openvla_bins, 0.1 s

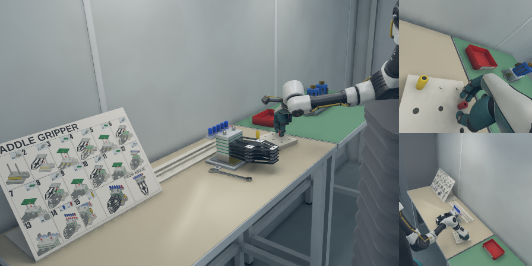R 340 -6 1472, 7 93 36, -8 -35 93, 26, tips 15 26 124, 24 68 125, 6 68 126, -10 40 66, -21 39 60. Base. Camera 1394, -7 -94 -33

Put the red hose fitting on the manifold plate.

128 128 128 128 128 128 48 128 130 128 128 126 128 128 126 128 128 128 128 128 128 128 128 128 128
